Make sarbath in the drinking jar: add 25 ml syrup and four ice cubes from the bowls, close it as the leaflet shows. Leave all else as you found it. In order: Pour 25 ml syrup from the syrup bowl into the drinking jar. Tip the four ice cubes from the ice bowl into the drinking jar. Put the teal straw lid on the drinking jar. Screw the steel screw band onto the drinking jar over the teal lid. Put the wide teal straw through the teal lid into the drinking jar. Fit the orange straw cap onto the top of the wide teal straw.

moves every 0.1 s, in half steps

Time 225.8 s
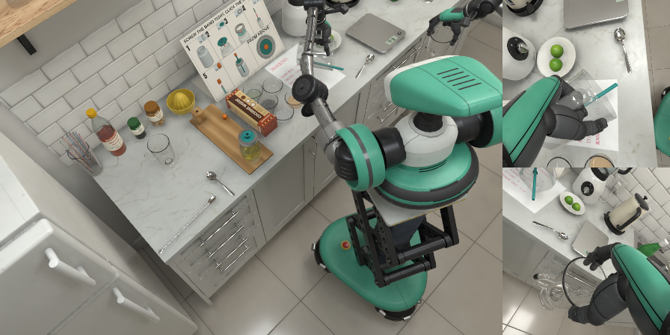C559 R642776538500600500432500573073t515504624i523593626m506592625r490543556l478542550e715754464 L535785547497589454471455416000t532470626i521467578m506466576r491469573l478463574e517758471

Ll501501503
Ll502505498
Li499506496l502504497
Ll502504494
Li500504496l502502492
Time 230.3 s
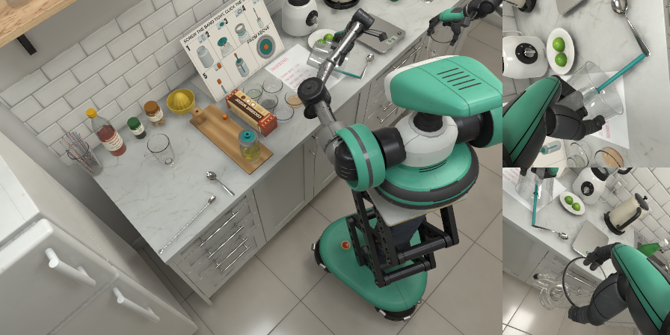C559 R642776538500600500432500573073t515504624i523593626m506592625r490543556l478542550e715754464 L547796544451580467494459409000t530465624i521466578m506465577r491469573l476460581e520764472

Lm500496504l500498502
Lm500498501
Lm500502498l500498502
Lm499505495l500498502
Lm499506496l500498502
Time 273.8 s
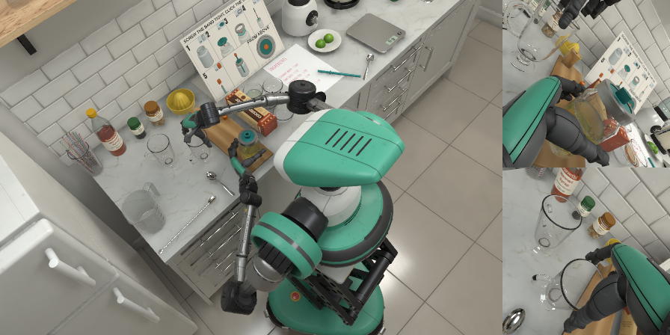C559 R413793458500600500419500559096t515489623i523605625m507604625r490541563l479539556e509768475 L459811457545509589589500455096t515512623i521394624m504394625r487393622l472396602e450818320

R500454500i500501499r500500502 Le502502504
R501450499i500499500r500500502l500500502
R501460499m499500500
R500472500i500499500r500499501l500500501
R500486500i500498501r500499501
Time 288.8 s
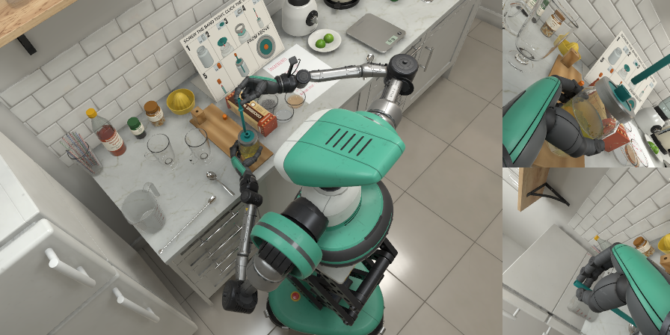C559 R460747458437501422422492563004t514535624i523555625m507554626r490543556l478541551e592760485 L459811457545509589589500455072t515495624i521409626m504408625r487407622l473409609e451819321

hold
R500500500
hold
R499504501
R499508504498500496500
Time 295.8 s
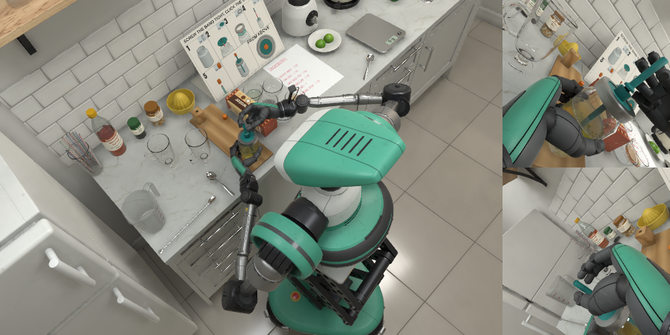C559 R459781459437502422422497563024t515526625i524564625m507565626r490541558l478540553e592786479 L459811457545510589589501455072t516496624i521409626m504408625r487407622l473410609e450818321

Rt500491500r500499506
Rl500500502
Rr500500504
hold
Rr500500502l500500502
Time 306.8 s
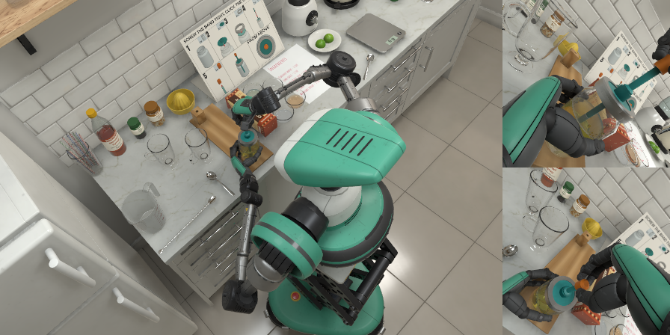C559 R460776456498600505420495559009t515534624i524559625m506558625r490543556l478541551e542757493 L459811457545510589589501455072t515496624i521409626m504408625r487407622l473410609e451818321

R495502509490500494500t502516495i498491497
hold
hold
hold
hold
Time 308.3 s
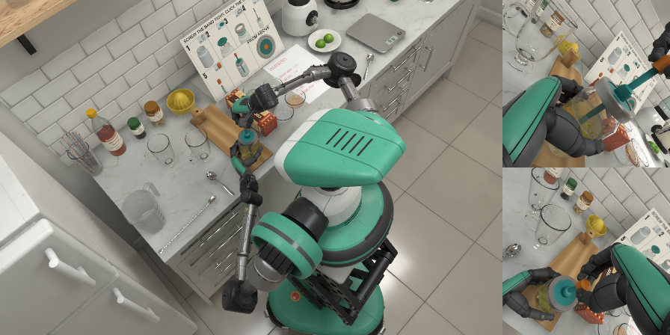C559 R459777457500600500419500559009t514534624i523558625m506558625r490543556l478541551e542758493 L459811457545510589589501455072t515496624i521409626m504408625r487407622l473410609e451818321

hold
Rt502511497i499494498m500496499 Lt497473497i500511500m500507499r501504500l500503501
Rt500503500i500499500m500499500 Lt499494500i500503500m500502500r500501500l500501500
Rt500499500i500501500m500501500 Lt500501500i500499500m500499500r500499500l500499500
Rt500499500i500502500m500502500 Lt500501500i500498500m500498500r500498500l500498499
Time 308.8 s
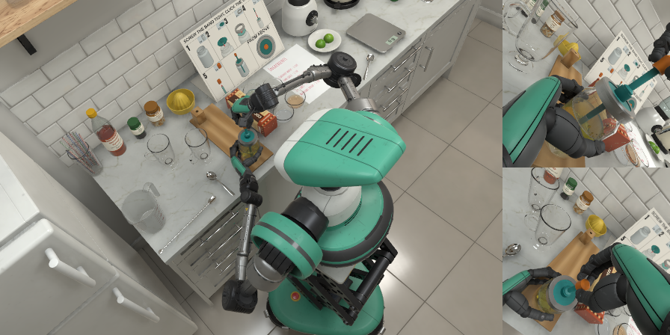C559 R459777457500600500419500559011t514533625i524559625m506558625r490543556l478541551e543758493 L459811457545510589589501455075t516498624i521408626m504408625r487407622l473410609e451818321

Rt500498500i500502500m500503500 Lt500501500i500498500m500497500r500497500l500497499
Rt500498500i500502500m500503500 Lt500501500i500497500m500497500r500497500l500497499
Rt500493500i500507500m500508500r500499502l500499501 Lt499508500i500493500m500494500r500493500l499492497
Rt500489500i500512500m500513500r501497503l501498505 Lt499512499i500489499m500489500r500492500l499490496
Rt501487500i500515500m500515500r500498506l500499504 Lr500492500l499491496
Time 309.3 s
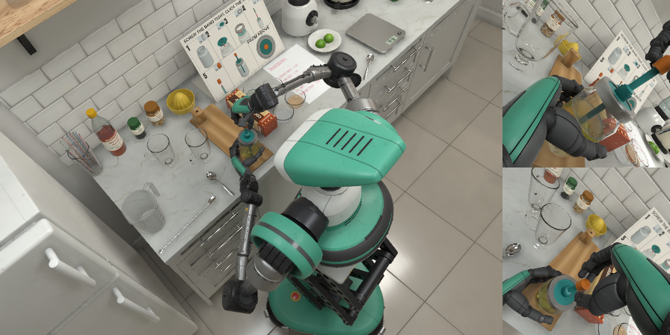C559 R459778457500600500419500559026t514526625i524567625m506567625r490541558l478540552e543758493 L459811457545509589589501455091t515506624i521399626m504400625r487399622l473403606e451818321

Rr500499504l500499503 Lm500495500l499494497
Rl500499504 Lt500501500i499500500
Rr500500502l501499504 Li500501500
Rr500500502l501500504
Rr500500502l501500502
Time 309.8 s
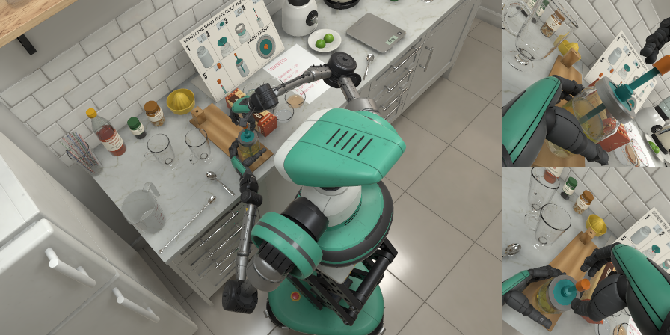C559 R459778457500600500419500559045t515517625i524577625m506577625r490540563l479539558e543758493 L459811457545509589589501455096t515511623i521397625m504395625r487395622l472397603e451818321

Rr500500502
R500498500r500500502
R500496500r500500502
R501488501
R506478505499500501500
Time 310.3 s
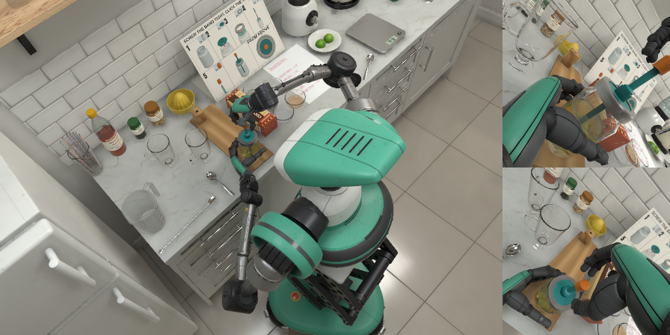C559 R460776457500600500419500559046t515517625i524577625m506577625r490540566l479539559e542758493 L459811457545509589589501455096t515511623i521396625m504395625r487395622l472397603e451818321

R516468515493500505500
R529466528486500509500 L500498497
R545470543482500514500 L497496492
R557478556477500517500 L493496483
R566488564473500519500 L489494474
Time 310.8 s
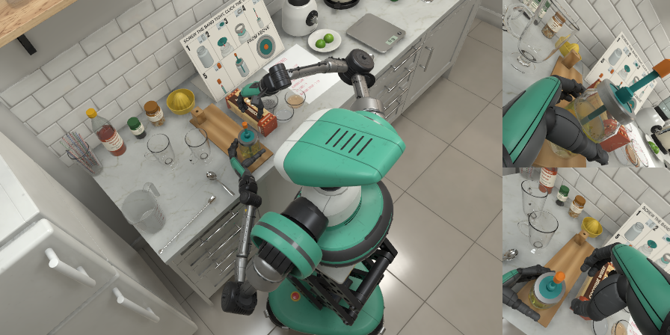C559 R468769466491599488419500559046t515517625i524577625m506577625r490540566l479539559e560759494 L458811455545509589589501455096t515511623i521396625m504395625r487395622l472397603e450818319

R568496565471500520500 L482490466
R563502559476500518500 L476486458
R551502548480500514500 L470480452
R535502533486500509500 L466472451e473458449
R520500523492500506500 L460466451e469450451
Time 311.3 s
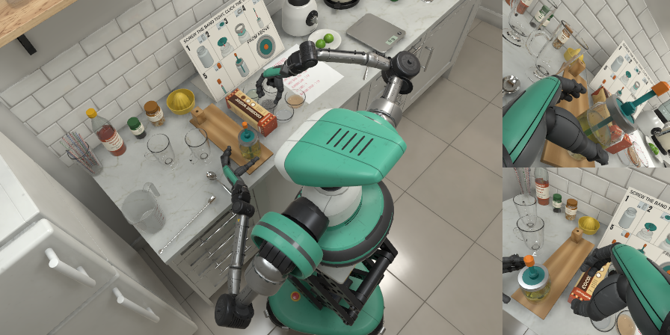C559 R482769478476592468419500559046t515517625i524577625m506577625r490540566l479539559e593756485 L452806444545510589589500455096t515511623i521396625m504395625r487395622l472397603e446810307

R509500511495500503500 L455458452e473448449
L455454455e483450450
R500500500 L461458460
L468466466
L477476477e497476476
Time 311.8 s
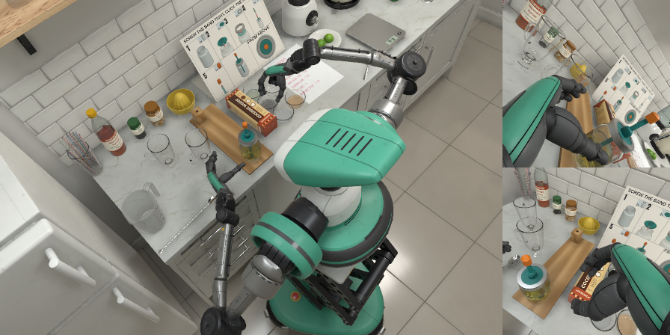C559 R483769480475591466419500559046t515517625i524577625m506577625r490540566l479539559e596755483 L441796433545510589589500455096t515511623i521396625m504395625r487395622l472397603e441797295

L487484488e502490486
L494494495
hold
hold
hold
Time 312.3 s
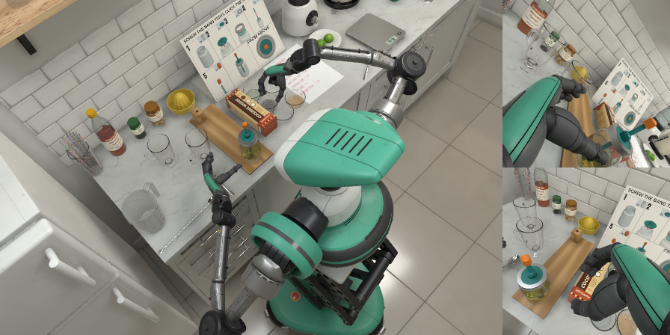C559 R483769480475591466419500559046t515517625i524577625m506577625r490540566l479539559e596755484 L439793431545509589589500455096t515511623i521396625m504395625r487395622l472397603e441795294

hold
hold
hold
hold
hold
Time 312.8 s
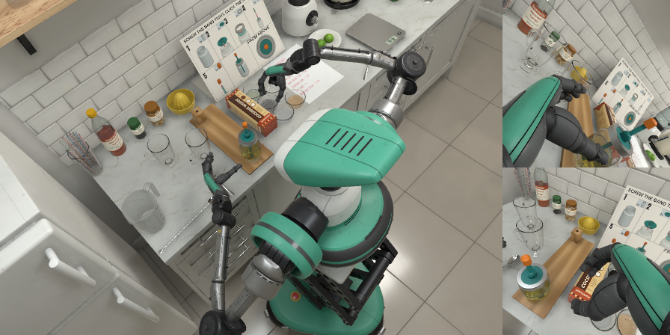C559 R483769480475591466419500559046t515517625i524577625m506577625r490540566l479539559e596755484 L439794431545509589589500455096t515511623i521396625m504395625r487395622l472397603e441795294

hold
hold
hold
hold
hold
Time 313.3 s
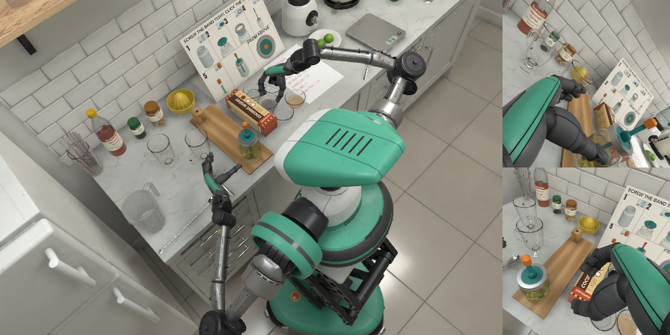C559 R483769480475591466419500559046t515517625i524577625m506577625r490540566l479539559e596755484 L439794431545509589589500455096t515511623i521396625m504395625r487395622l472397603e441795294

hold
hold
hold
hold
hold
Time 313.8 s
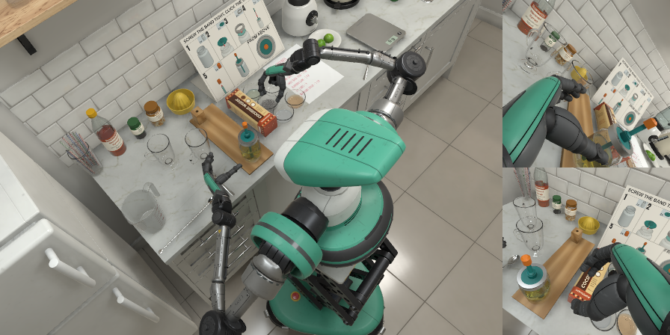C559 R483769480475591466419500559046t515517625i524577625m506577625r490540566l479539559e596755484 L439794431545509589589500455096t515511623i521396625m504395625r487395622l472397603e441795294

done
